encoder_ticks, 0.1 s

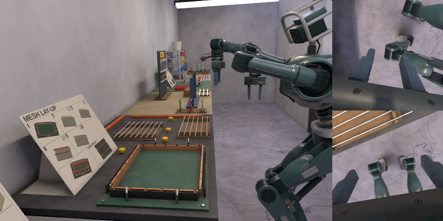R joints 113 12 -94 72 -69 98 -119, 494 -25 248, 0 0 -100, 0 -100 0, 110. L joints 106 7 -88 112 106 -88 15, 290 -50 157, 1 0 -100, -100 0 -1, 44. Torso joints 316. Base. Camera 303 1499 436, 31 -93 -22, -95 -30 -5
3337,2183,982,2864,1266,3164,690,110,3249,2123,1048,3317,3250,1045,2216,44,316,0,0,2048

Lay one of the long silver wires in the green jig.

3337,2181,982,2862,1267,3165,690,110,3249,2125,1049,3318,3250,1046,2215,44,317,52,11,2068
